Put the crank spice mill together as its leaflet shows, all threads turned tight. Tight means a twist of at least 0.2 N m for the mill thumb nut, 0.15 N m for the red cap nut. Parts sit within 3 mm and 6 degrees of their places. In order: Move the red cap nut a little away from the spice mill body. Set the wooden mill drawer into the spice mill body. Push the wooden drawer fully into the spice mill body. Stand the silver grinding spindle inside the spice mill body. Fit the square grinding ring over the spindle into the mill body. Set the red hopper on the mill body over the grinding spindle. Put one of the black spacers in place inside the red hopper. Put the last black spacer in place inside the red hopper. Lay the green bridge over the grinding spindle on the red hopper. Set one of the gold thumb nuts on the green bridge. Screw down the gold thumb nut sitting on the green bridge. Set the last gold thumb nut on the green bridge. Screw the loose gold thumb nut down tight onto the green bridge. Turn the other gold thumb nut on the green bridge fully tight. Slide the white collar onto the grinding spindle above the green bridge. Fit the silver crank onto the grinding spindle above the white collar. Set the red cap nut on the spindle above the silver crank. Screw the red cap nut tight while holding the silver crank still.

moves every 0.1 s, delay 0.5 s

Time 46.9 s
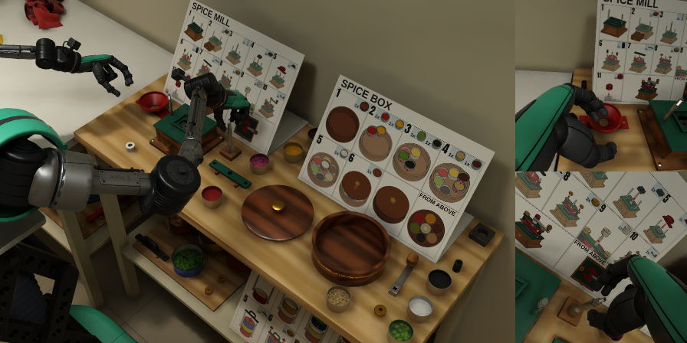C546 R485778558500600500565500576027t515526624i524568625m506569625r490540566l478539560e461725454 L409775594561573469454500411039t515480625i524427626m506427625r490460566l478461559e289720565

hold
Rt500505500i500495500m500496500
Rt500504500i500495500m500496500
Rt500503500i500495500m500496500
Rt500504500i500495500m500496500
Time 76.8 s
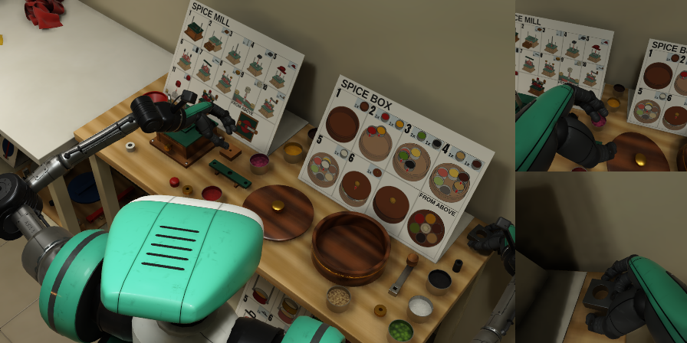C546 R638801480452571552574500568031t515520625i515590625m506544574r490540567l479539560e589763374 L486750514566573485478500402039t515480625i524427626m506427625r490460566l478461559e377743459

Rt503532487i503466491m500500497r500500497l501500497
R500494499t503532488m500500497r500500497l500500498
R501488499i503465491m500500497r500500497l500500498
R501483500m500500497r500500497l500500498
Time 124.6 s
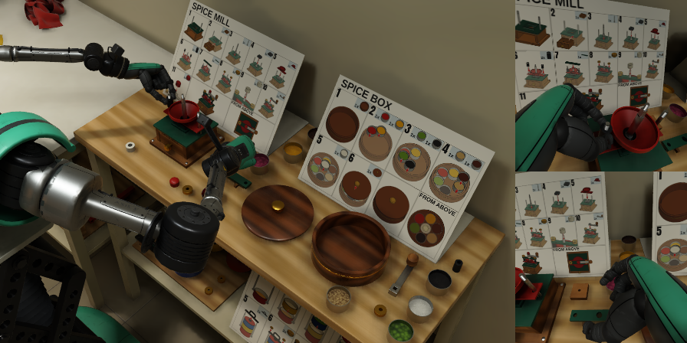C546 R484775529461573556582500557039t515510624i515584625m506543574r490540566l478539559e473709410 L443775579554570453433502426005t515467624i515440626m506455563r490457556l478458551e318728566

hold
Lt501496499i501505498
Lt500501500i500501500
Li500499500
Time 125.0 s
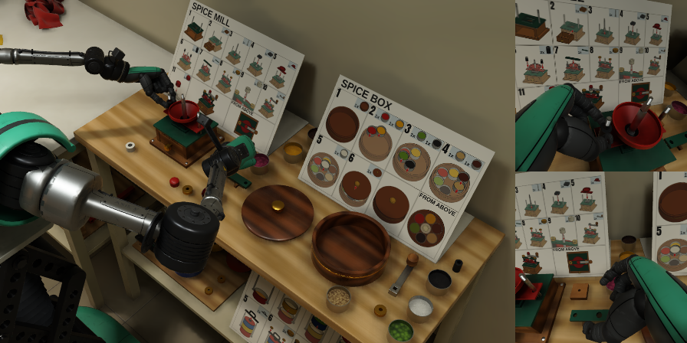C546 R484775529461573556582500557039t515510624i515584625m506543574r490540566l478539559e473709410 L443777579554570453433501426005t515467624i515440626m506455563r490457556l478458551e319728566

Lt500501500i500498500
Lt500502500i500498500
Lt500503500i499497500
Lt500506500i499493500m500502503r500502504l501502502
Lt500504500i500494499m500503505l500501503
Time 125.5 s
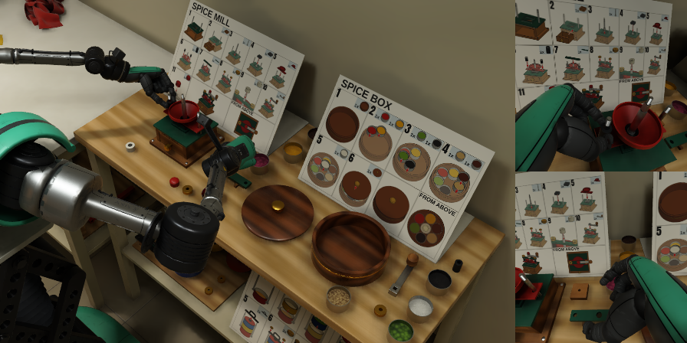C546 R484775529461573556582500557039t515510624i515584625m506543574r490540566l478539559e473709410 L443777579554570453433501426007t515469624i515439626m506455563r490457556l478458551e319728566

Li500497499m500500505r500502507l501502506
Lm500500505
Lr500500504l500500503
Lm500500502r500500502l500500502
Lm500500502r500500502l500500502
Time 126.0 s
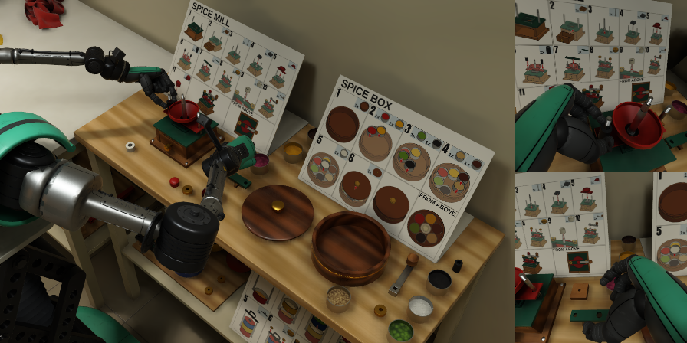C546 R484775529461573556582500557039t515510624i515584625m506543574r490540566l478539559e473709410 L442777579554570453433501426012t515472624i515435626m507456564r490458556l478459552e319728566

Lm500500502r500500502
Lm500500502
L499499500m500500502
L495494504
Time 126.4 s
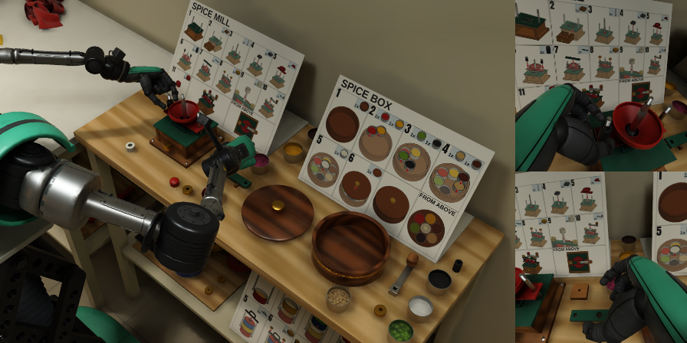C546 R484775529461573556582500557039t515510624i515584625m506543574r490540566l478539559e473709410 L442777579554570453433501426015t515474624i515431625m507457571r490459565l478461559e319728566

L489488508m500499502
L482482514500499500500
L474482517500497500500
L463490518500494501500
L455501516500491502500e461487498
L451508515501488502500e460487495
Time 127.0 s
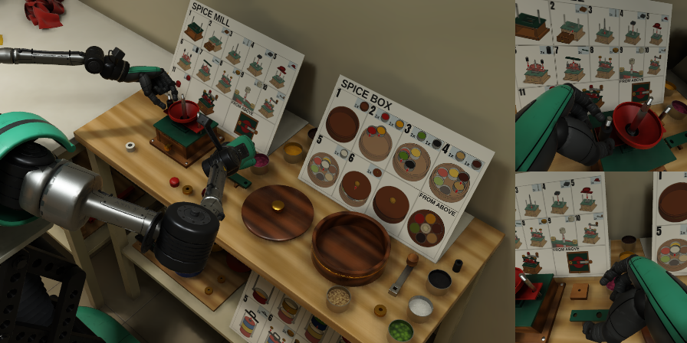C546 R484775529461573556582500557039t515510624i515584625m506543574r490540566l478539559e473709410 L441775580554570453433501426015t515474624i515431625m507457573r490459566l478461559e317727567

L452510514501488502500e462489492
L459507512500490502500
L468506510500492502500
L482503506
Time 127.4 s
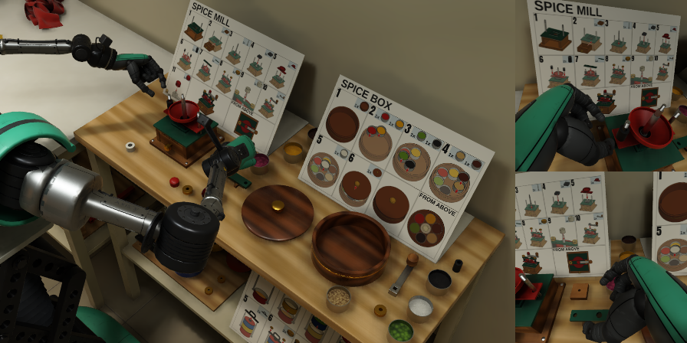C546 R484775529461573556582500557039t515510624i515584625m506543574r490540566l478539559e473709410 L430770587556571457438501422015t515474624i515431625m507457574r490459566l478461559e305722567

L493502502
hold
hold
hold
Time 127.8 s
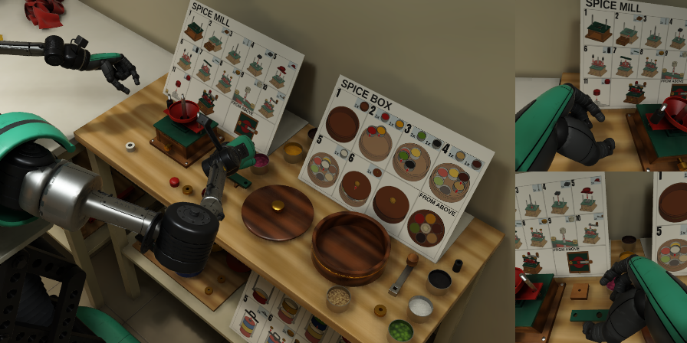C546 R484775529461573556582500557039t515510624i515584625m506543574r490540566l478539559e473709410 L412774593560573466451500413015t515474624i515431625m507457574r490459566l479461559e292718564

hold
L500500501 B500499501
R499500500 B500498502
R499500500500501500500 L501500502 B500496503
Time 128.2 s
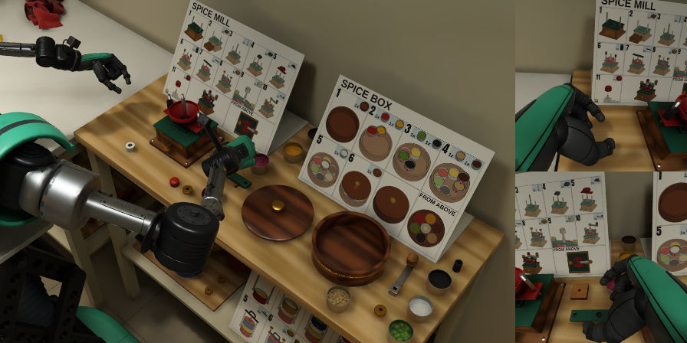C546 R484775529461573556582500557039t515510624i515584625m506543574r490540566l478539559e473709410 L409774594560573468453500412015t515474624i515431625m507457574r490459566l479461559e290718564

R499500500 L501499502500501500500 B499495504
R498500500500501500500 L501499503 B499493505
R497500499500501500500 L500499504500501500500 B499493506
R497499499500502500500 L501499504500501500500 B499491507
R498499500 L501500505500502500500 B499490509
R497500501500502500500 L501500505500502500500 B499489510
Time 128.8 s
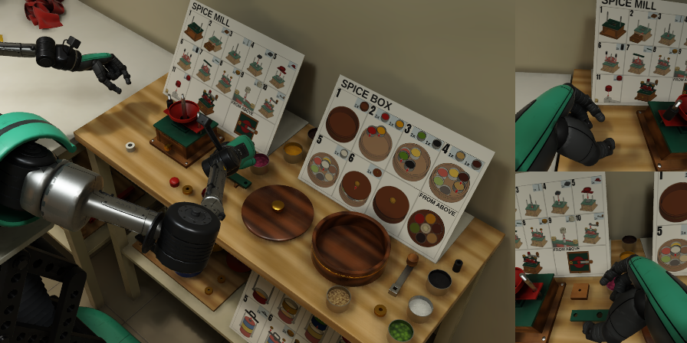C546 R484775529462573556582500557039t515510624i515584625m506543574r490540566l478539559e474709409 L409775594560573468453500412015t515474624i515431625m507457574r490459566l479461559e291717562

R497500500500502500500 L502499506500502500500 B499488510
R496500501500502500500 L502500506500502500500 B498487510
R495500500500502500500 L501500507500502500500 B498486511
R495500500500503500500 L502499507500503500500 B498486513
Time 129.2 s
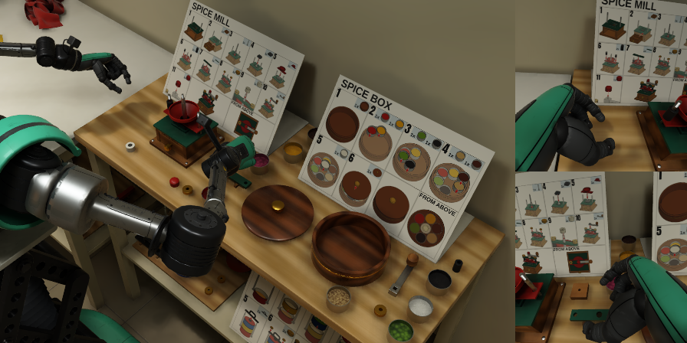C546 R484775529461573556582500557039t515510624i515584625m506543574r490540566l478539559e476710409 L409774594560573468453500412015t515474624i515431625m507457574r490459566l479461559e292717560

R495500500500503500500 L501499508 B499484513
R495500501500503500500 L502500509500503500500 B498484514
R496500501500503500500 L502500509500503501500 B498483514
R495500500500503500500 L502500509 B498483515
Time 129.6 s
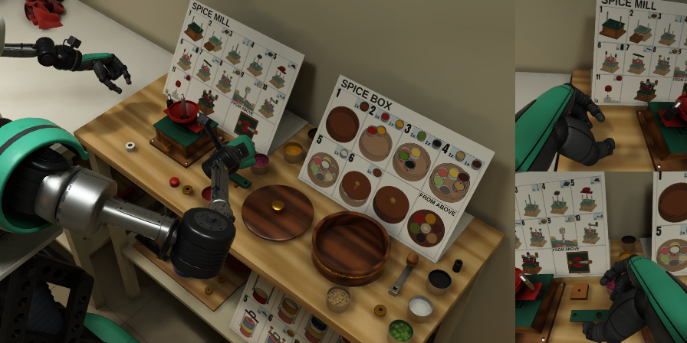C546 R484775529461574556582500557039t515510624i515584625m506543574r490540566l478539559e482712408 L409774594560573468453500412015t515474624i515431625m507457574r490459566l479461559e295716555

R494499500501503500500 L501499508501502500500 B499482515
R495500500500503500500 L502500509500503500500 B498482515
R494500501500503500500 L502500510500503500500 B498481515
R495499501500503500500 L502500509500503500500 B498481515
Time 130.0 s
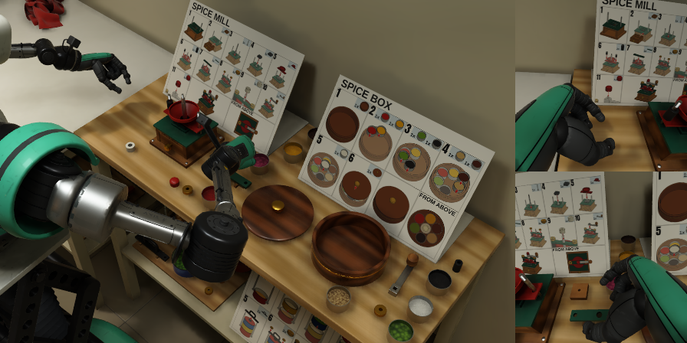C546 R484775529462574556583500556039t515510624i515584625m506543574r490540566l478539559e487713408 L409775594560573467453500412015t515474624i515431625m507457574r490459566l479461559e298716548

R494500501500503500500 L501500509500503500500 B498481516
R494500501500503500500 L502500508500503500500 B498482515
R493500501500503500500 L502500509500503500500 B498482515
R494500500500503500500 L502500509500503500500 B498482515
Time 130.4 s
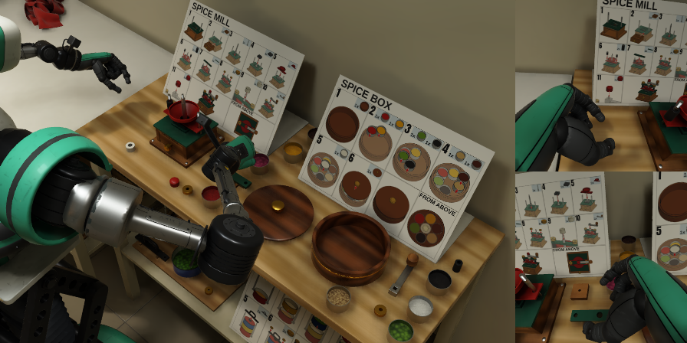C546 R484775529462573556583500556039t515510624i515584625m506543574r490540566l478539559e493715408 L409774594560573468453500412015t515474624i515431625m507457574r490459566l479461559e301717543

R495500501500503500500 L501500510500503500500 B498482515
R496500500500503500500 L502500508500503500500 B498483515
R495500500500503500500 L502500508 B498483514
R494500501500502500500 L501500508500502500500 B498483514
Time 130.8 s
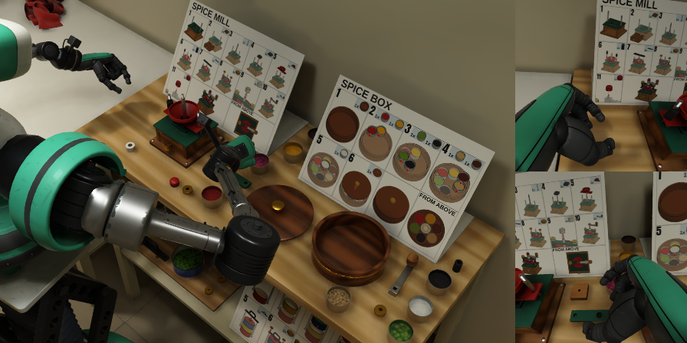C546 R484775529462573556583500556039t515510624i515584625m506543574r490540566l478539559e499716408 L409774594560573468453500412015t515474624i515431625m507457574r490459566l478461559e306720536

R494499501500502500500 L501500508501503500500 B498484513
R496500501500503500500 L502500507 B498486512
R496500500 L502499507500502500500 B498487511
R496500500500502500500 L500500506500502500500 B499487511
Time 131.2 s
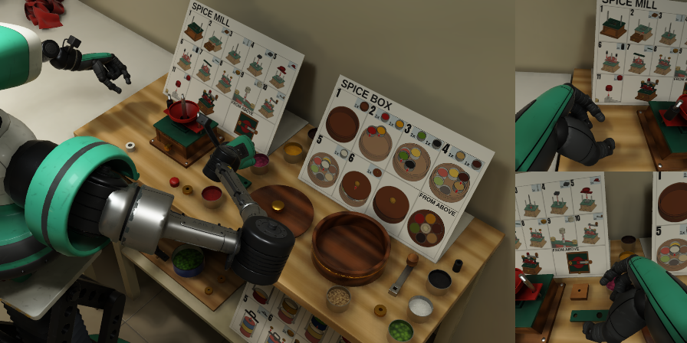C546 R484775529462573556583500556039t515510624i515584625m506543574r490540566l478539559e507718410 L409774594560573467452500412015t515474624i515431625m507457574r490459566l479461559e313722528

R496499501500502500500 L500500506500502500500 B499488510
R496499501500502500500 L501500505500502500500 B499489509
R497500501500502500500 L502499505 B499490508
R497500500 L500500504500501500500 B499491508
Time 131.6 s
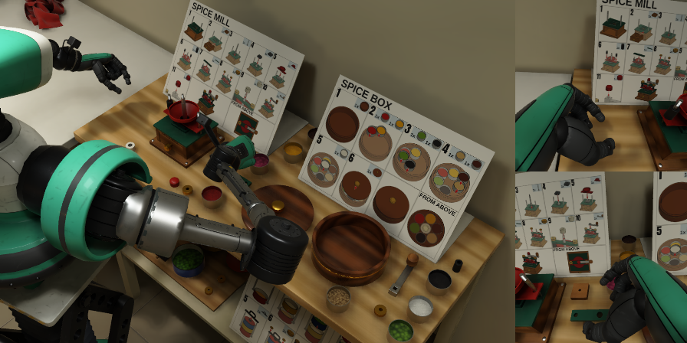C546 R484775529462573556583500556039t515510624i515584625m506543574r490540566l478539559e512720411 L410774594560573468453500412015t515474624i515431625m507457574r490459566l479461559e319723523

R498500500500501500500 L501500503500501500500 B499493506
R498499500500501500500 L500500503 B499494505
R498499500 L500499502500501500500 B499495504
R498500500 L499500502 B500496504
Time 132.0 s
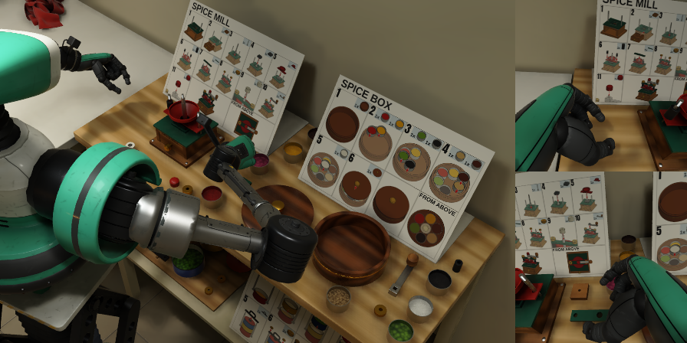C546 R484775529462573556583500556039t515510624i515584625m506543574r490540566l478539559e515720412 L409774594560573468453500412015t515474624i515431625m507457574r490459566l479461559e323724520

hold
L500500501
hold
hold
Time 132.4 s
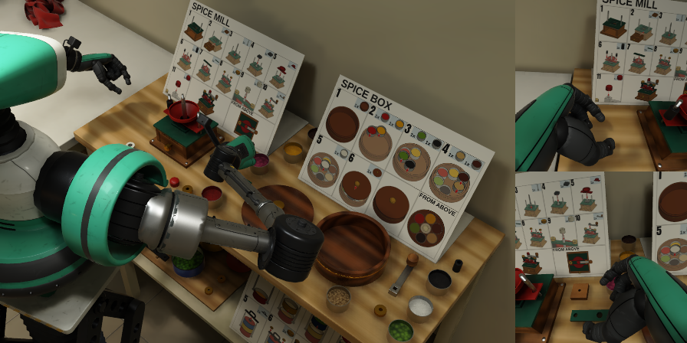C546 R484775529461573556583500556039t515510624i515584625m506543574r490540566l478539559e518721413 L410774594561573468453500412015t515474624i515431625m507457574r490459566l479461559e326724518

hold
hold
hold
R512501493500503500500t500505500i500494500
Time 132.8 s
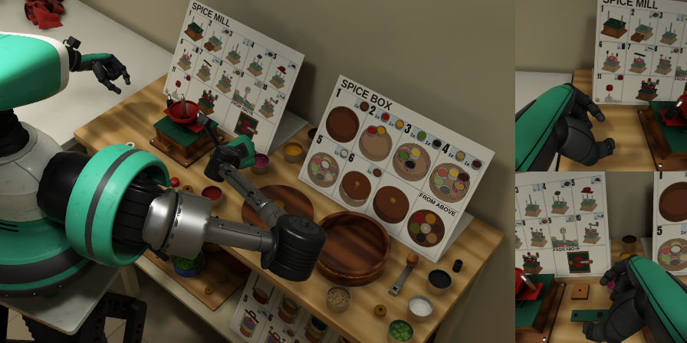C546 R484775529461573556582500557039t515510624i515584625m506543574r490540566l478539559e519721414 L409774594560573468453500412015t515474624i515431625m507457574r490459566l479461559e327724517

R525502486499505500500t500511500i500489500
R539503478498508500500t500504500i500496500
R546503473498510500500t501515498i501486498m500500498r500500498l501500499
R550503470498511500500t500501500i500496500m500500501r500500501l501500501
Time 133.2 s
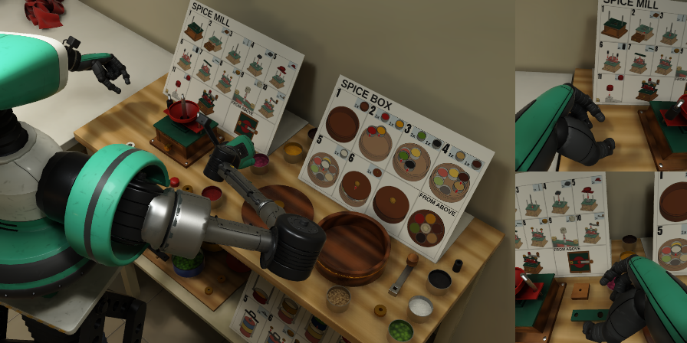C546 R484775529461573556582500557039t515510624i515584625m506543574r490540566l478539559e519721414 L409774595561573468453500412015t515474624i515431625m507457574r490459566l479461559e327724517

R550503471498511499500t500502500m500500501r500500501
R550503472498511499500t500505500i500494499m500500501r500500501l500499500
R551505472498511500500t501518496i502482495m500500497r500500497l500500497
R551504471499511500500t500501500i500499500m500501500r500500499l500499500
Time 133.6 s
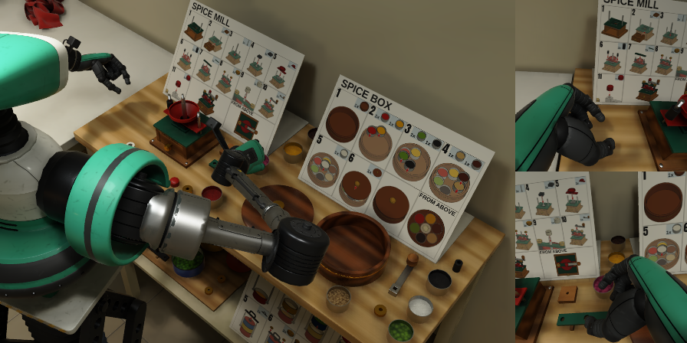C546 R495776523466574557587501550028t515517624i515576625m506543574r490540566l478539559e521717406 L409774595561573468453500412015t515474624i515431625m507457574r490459566l479461559e327724517

R551504471498511500500t500493502i499509502m500500501r500500501l500500501
R550503471498511499500
R551503472498511499500t500495501
R550504471498511500500
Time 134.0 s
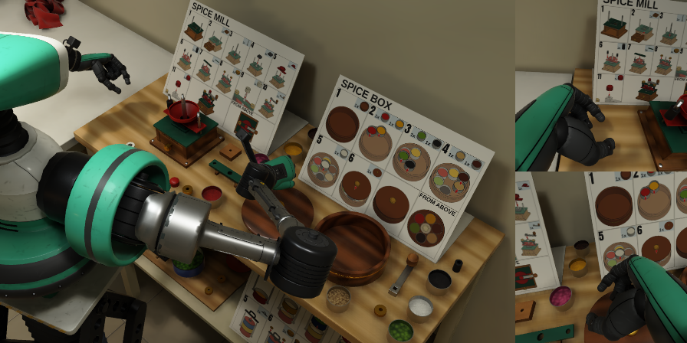C546 R515777511475576560593502536016t515524623i516567625m506543574r490540566l479539559e522709396 L409774595561573468453500412015t515474624i515431625m507457574r490459566l479461559e327724517

R551504471498511500500
R551503471498511499500
R550503472498511499500
R550504471498511500500
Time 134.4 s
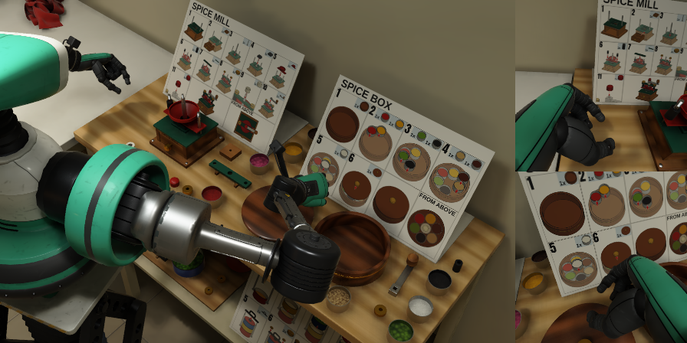C546 R535779500484577561598502522020t515522625i515571625m506543574r490540566l479539559e522702390 L409774594561573468453500412015t515474624i515431625m507457574r490459566l479461559e327724517

R550504472498511500500
R551504472498512499500
R550503472498512499500
R550504472498511500500
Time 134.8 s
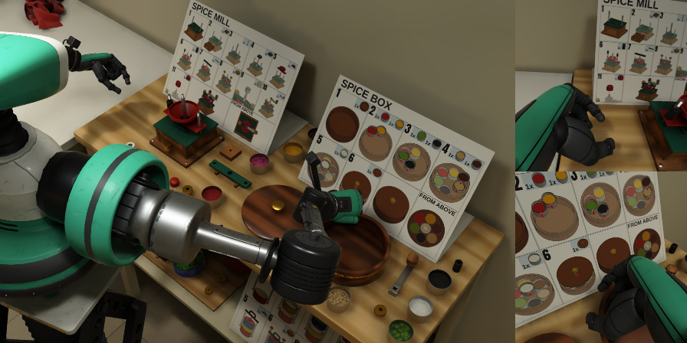C546 R556781489494579561600502507021t515521624i515572625m506543574r490540566l479539560e521698387 L409774595560573468453500412015t515474624i515431625m507457574r490459566l479461559e327724517

R550504471497511500500
R550504472498511500500
R550504472498512499500
R549508473498511499500e502514516
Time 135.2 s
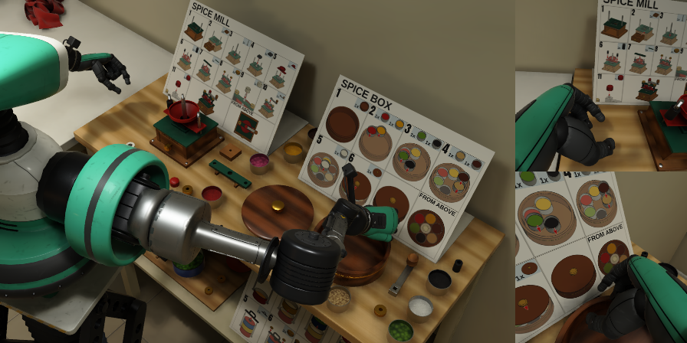C546 R574782479502580559600502493021t515521624i515572625m506543574r490540566l479539560e521697387 L409774595560573468453500412015t515474624i515431625m507457574r490459566l479461559e327724517

R548511473497511499500
R541511478498510499500
R530513482498508500500
R517508491499505500500
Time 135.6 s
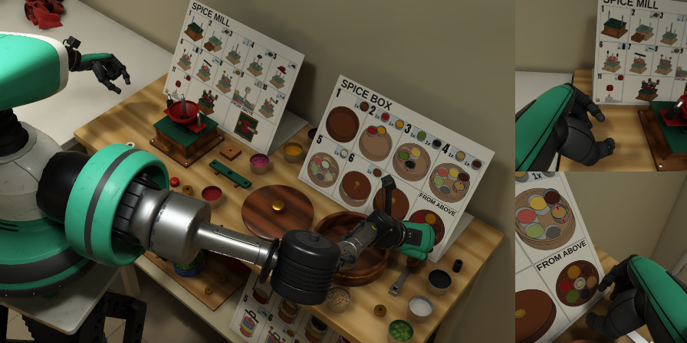C546 R597784466512582556597502477021t515521624i515572625m506543574r490540566l479539560e522701389 L409774595560573468453500412015t515474624i515431625m507457574r490459566l479461559e327724517

R507503496
hold
hold
hold
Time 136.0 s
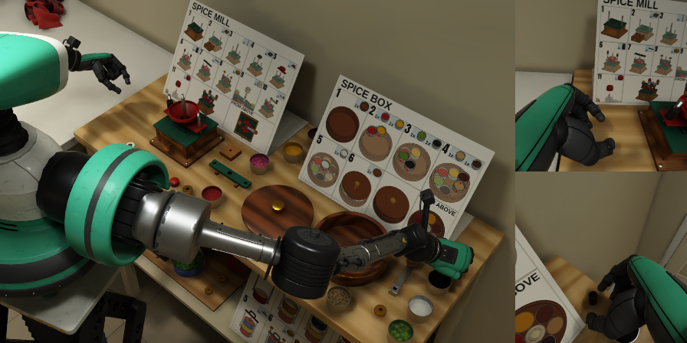C546 R614788456519583552594501465021t515521624i515572625m506543574r490540566l479539560e522707396 L409774595560573468453500412015t515474624i515431625m507457574r490459566l479461559e327724517

R501507504
R502513508
R502516511
R503514510
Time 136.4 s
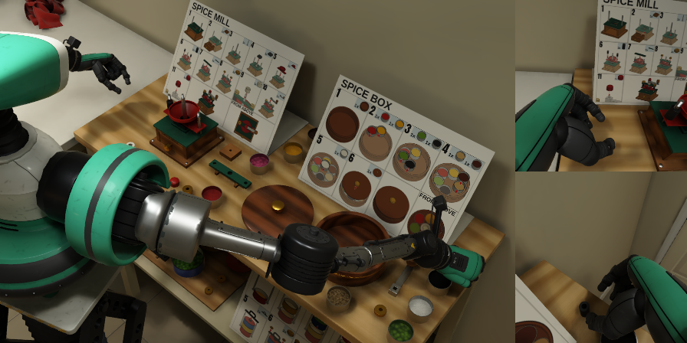C546 R618790454521584550592500461021t515521624i515572625m506543574r490540566l479539560e522710399 L409774595560573468453500412015t515474624i515431625m507457574r490459566l479461559e327724517

R503514508
R503512506
R502507504
hold
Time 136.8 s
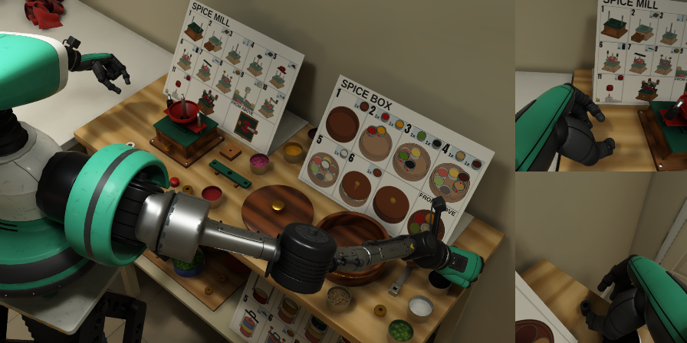C546 R619793455521584550592500461021t515521624i515572625m506543574r490540566l479539560e522712402 L409774594560573468453500412015t515474624i515431625m507457574r490459566l479461559e327724517

R500500500
Rt500503500i500497500
Rt500506500i500495500
Ri500495500
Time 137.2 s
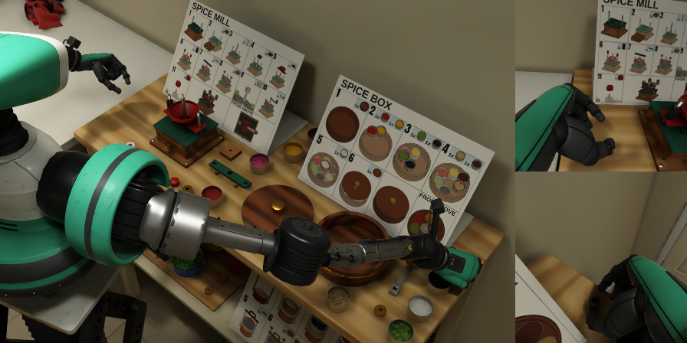C546 R620799459521584550592501461021t515521624i515572626m506543574r490540566l479539560e520719411 L409774595560573468453500412015t515474624i515431625m507457574r490459566l479461559e327724517

Rt500505500i500495500
Rt500504500i500495500
Rt500504500i500494500
Rt500504500i500494500
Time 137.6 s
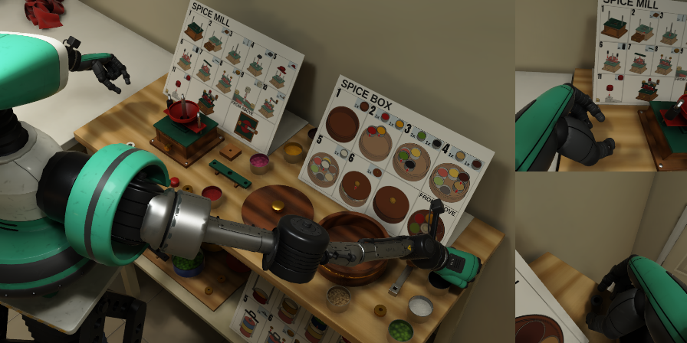C546 R620799459521584550592500461020t515522624i515571626m506543574r490540566l479539560e520719411 L409774595560573468453500412015t515474624i515431625m507457574r490459566l479461559e327724517

Rt499504500i500494500
Rt500502500i500498500
Rt500504498i501495498r500500499
Rt501508497i502491496m500500497r500500497l500500498
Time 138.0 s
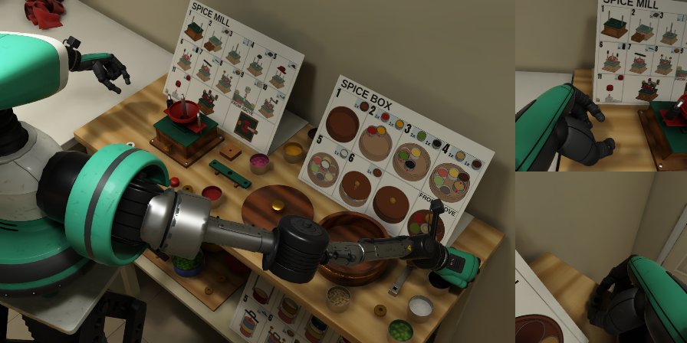C546 R620799459521584550592500461010t515529624i516564626m506543574r490540566l479539560e520719411 L409774595560573468453500412015t515474624i515431625m507457574r490459566l479461559e327724517

Rt501509497l501500497
R500499500i501492498m500500497r500500497
R500494500m500500497r500500497l501501497
R500488500m500500497r500500497
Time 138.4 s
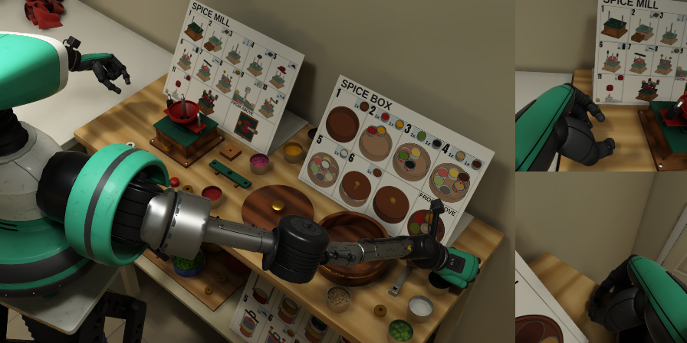C546 R620799459521584550592500461006t515531625i515561626m506543574r490540566l479539560e520719411 L409774595560573468453500412015t515474624i515431625m507457574r490459566l478461559e327724517

R500484499m500500497r500500497l500500498
R500485500m500500497r500500497l500500498
R500490500
Rm500500497r500501498l500501498
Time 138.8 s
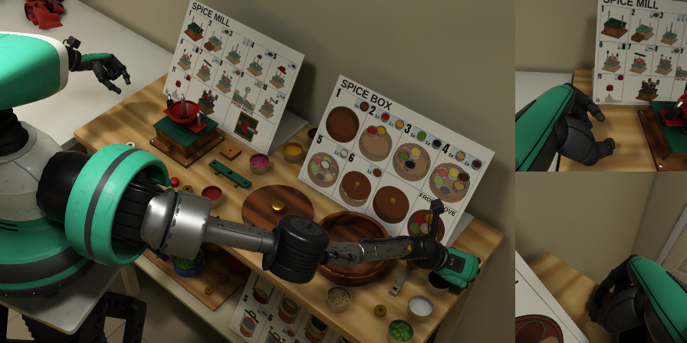C546 R620799459521584550592500461005t515532624i516559625m506543571r490540563l479539557e520719411 L409774595560573468453500412015t515474624i515431625m507457574r490459566l479461559e327724517

hold
Rm500500497r500501498l500501498
hold
R495495501500498500500
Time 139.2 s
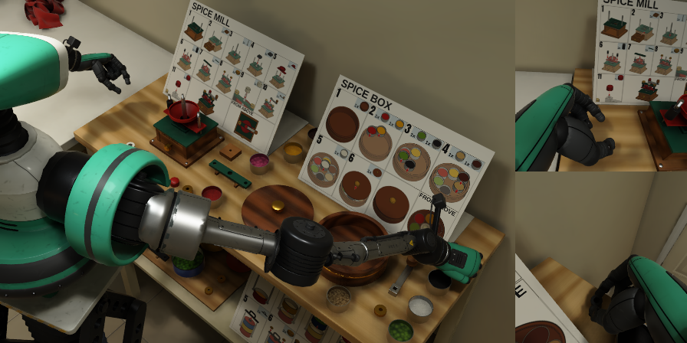C546 R620794459522584550592500460005t515532624i516559626m506544568r490540560l479540554e521715407 L409774595560573468453500412015t515474624i515431625m507457574r490459566l479461559e327724517

R488486505500496500500m500501499r499502499l500501500
R477477509500494500500
R466473514500491500500
R456475515500489500500
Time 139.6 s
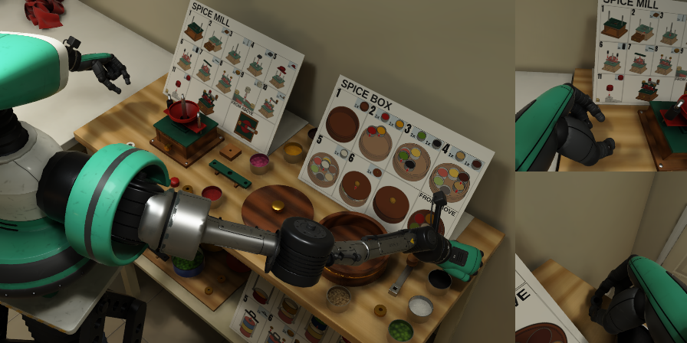C546 R620793459521584550592500461005t515532624i516559626m507544564r491541557l478541551e522715406 L409774595560573468453500412015t515474624i515431625m507457574r490459566l479461559e327724517

R451480517500489500500
R448487516500489500500
R446492516500489500500
R446494515500489501500
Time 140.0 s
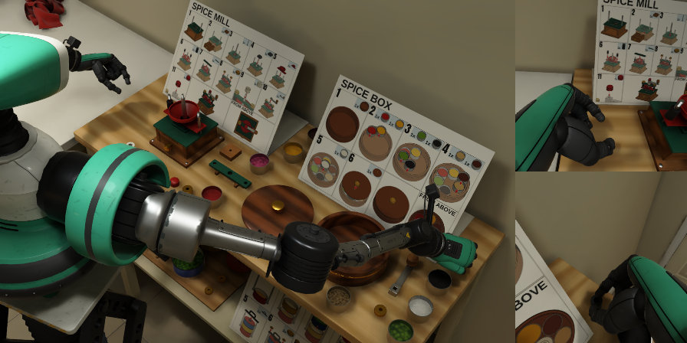C546 R614787462519584551594500466005t515532624i516559626m507545563r490542556l478542551e522710400 L409774595560573468453500412015t515474624i515431625m507457574r490459566l479461559e327724517

R446495516500489501500
R446494516500489500500
R446495516500489500500
R447495515500489501500
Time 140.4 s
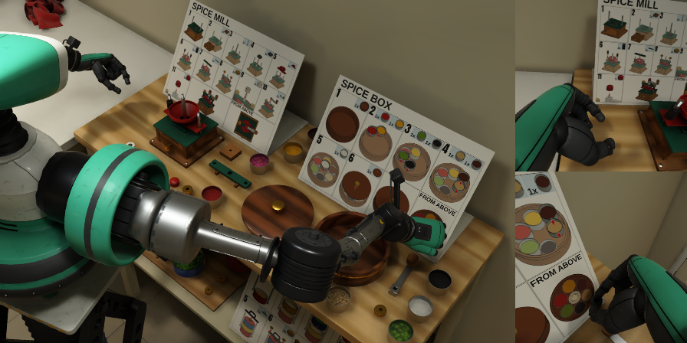C546 R592779469511584553598499481005t515532624i516559626m507545563r490543556l478542551e521697387 L409774595561573468453500412015t515474624i515431625m507457574r490459566l479461559e327724517

R447495515500489501500
R447494516500489500500
R447495518500490500500
R449494521500490500500
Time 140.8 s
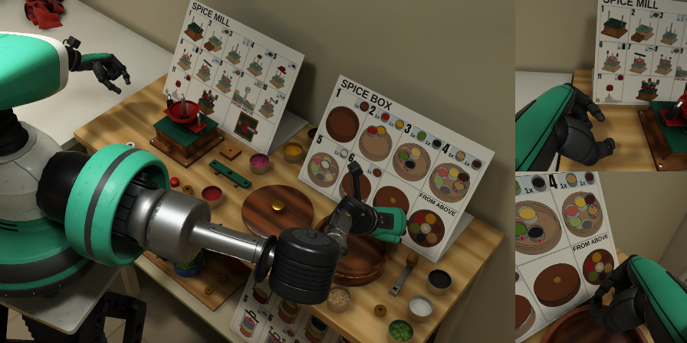C546 R570777475504584554600498496005t515532624i516559626m507545563r490543556l478542551e520691383 L409774595560573468453500412015t515474624i515431625m507457574r490459566l479461559e327724517

R450494524500489501500t502508498
R452494527500489500500
R453494530500489500500
R455494533500489500500
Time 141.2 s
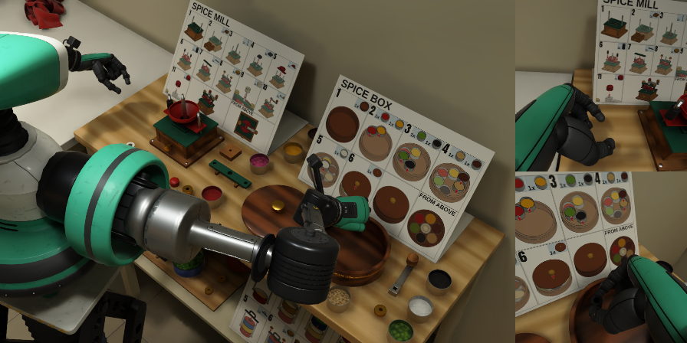C546 R551775480497584554600499508005t515532624i516559626m507545563r490543556l478542551e520689382 L409774595560573468453500412015t515474624i515431625m507457574r490459566l479461559e327724517

R456494534500490501500
R457493535500490501500e504524525
R457493535500490500500e503524529
R457493536500489500500e502524530
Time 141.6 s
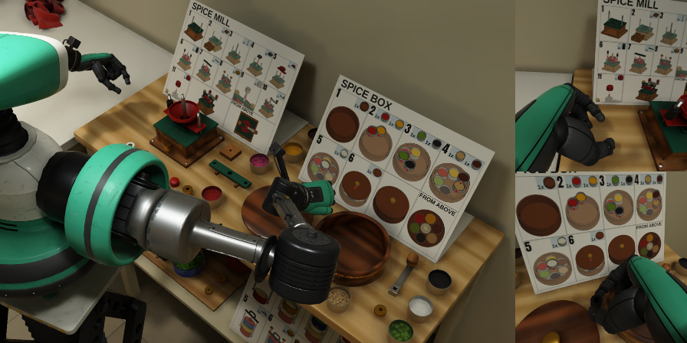C546 R531773490489584553597499522005t516532624i516559626m507545563r490543556l478542551e521693384 L409774595560573468453500412015t515474624i515431625m507457574r490459566l479461559e327724517

R456494535500490500500e500524533
R457493535500490500500
R457493535500490500500
R460494532500490500500
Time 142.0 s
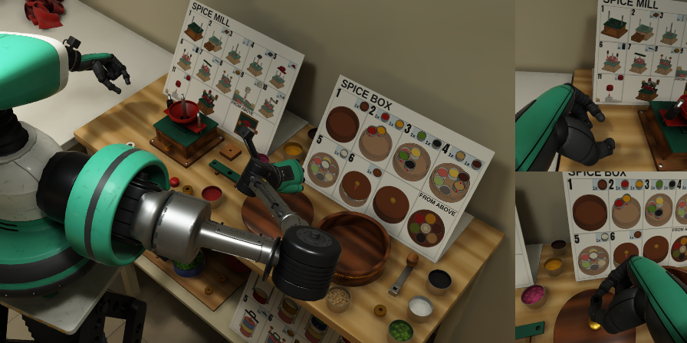C546 R511770506481584550593499538005t516532624i516559626m507545563r490543556l478542551e523704395 L409774594560573468453500412015t515474624i515431625m507457574r490459566l479461559e327724517

R467495527501492500500
R478496518501495500500
R489498508
R497499501500499500500
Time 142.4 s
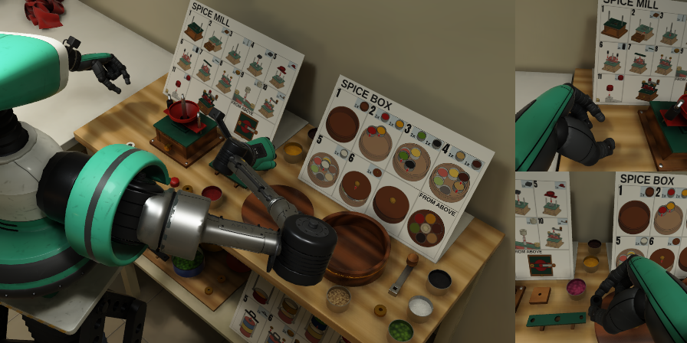C546 R496768518475585547587499549005t516532624i516559626m507545563r490543556l478542551e523712405 L409774595560573468453500412015t515474624i515431625m507457574r490459566l479461559e327724517

R500500499
hold
hold
hold
